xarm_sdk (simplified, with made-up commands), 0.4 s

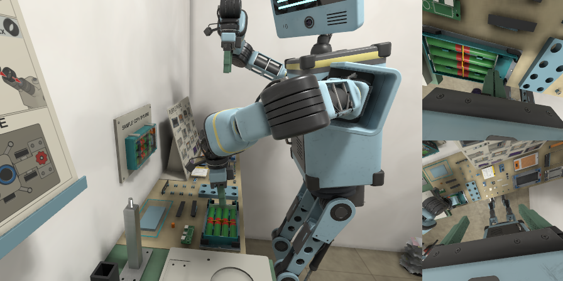R 364 21 446, 0 0 -100, 0 -100 0, 110. L 339 301 52, -16 1 -99, 6 -100 -2, 1. Base. Camera 299 942 458, 12 -94 -31, -99 -14 3
right.set_servo_cartesian([364.4, 20.7, 445.9, 180.0, -0.1, 0.0])
right.set_gripper_position(850)
left.set_servo_cartesian([338.9, 301.1, 51.7, -178.8, 9.3, 3.4])
left.set_gripper_position(7)
base.move(0.0, 0.0, 0.0)

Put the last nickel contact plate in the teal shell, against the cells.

right.set_servo_cartesian([364.5, 20.7, 445.7, 180.0, -0.1, 0.0])
left.set_servo_cartesian([338.9, 301.1, 46.8, -178.8, 9.3, 3.4])
left.set_gripper_position(0)
